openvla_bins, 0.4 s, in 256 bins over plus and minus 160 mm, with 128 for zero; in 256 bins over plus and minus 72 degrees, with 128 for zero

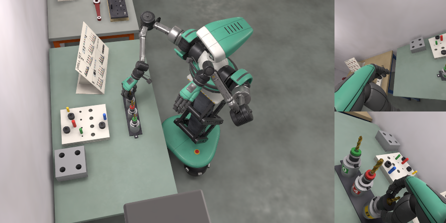R -239 -109 2033, -8 52 85, -78 50 -38, 38, tips 15 19 124, 24 72 125, 6 72 125, -10 40 66, -21 39 59. L 83 -48 1559, -8 52 85, 74 -54 40, 96, tips 15 12 123, 21 -106 124, 4 -106 125, -13 -107 122, -28 -104 102. Base. Camera 1834, 8 -52 -85

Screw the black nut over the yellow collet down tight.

128 128 129 126 142 150 55 128 132 128 128 126 127 128 126 127 128 128 124 128 128 125 128 128 128 128 128 128 255 128 128 128 128 128 128 128 128 128 128 128 128 128 128 128 128 128 128
